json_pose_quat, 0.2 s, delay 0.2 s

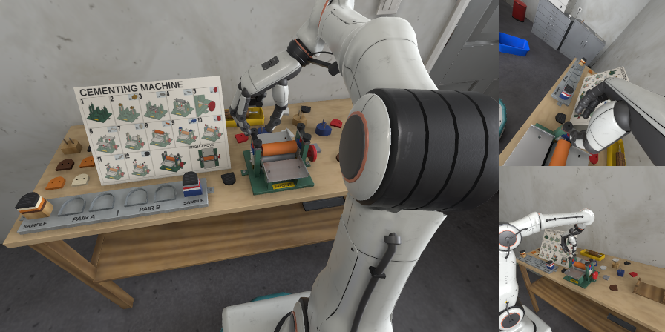R 535 30 204, 1 7 -100, 4 100 7, 41, tips 22 35 177, 34 97 178, 9 97 178, -14 57 94, -30 56 85. Base. Head -10 46. Camera 21 143 588, 69 -12 -72, -17 -99 0
{"arm": {"position": [0.535, 0.030, 0.204], "rotation": [0.006, 0.019, 0.999, 0.036], "gripper": 0.041, "thumb": [0.022, 0.035, 0.177], "index": [0.034, 0.097, 0.178], "middle": [0.009, 0.097, 0.178], "ring": [-0.014, 0.057, 0.094], "little": [-0.030, 0.056, 0.085]}, "base": [0.000, 0.000, 0.000], "head": [-0.170, 0.799]}

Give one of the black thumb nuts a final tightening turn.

{"arm": {"position": [0.529, 0.030, 0.190], "rotation": [0.000, -0.040, 0.998, 0.045], "gripper": 0.027, "thumb": [0.022, 0.041, 0.175], "index": [0.033, 0.092, 0.177], "middle": [0.009, 0.092, 0.177], "ring": [-0.014, 0.057, 0.092], "little": [-0.030, 0.056, 0.083]}, "head": [-0.167, 0.799]}
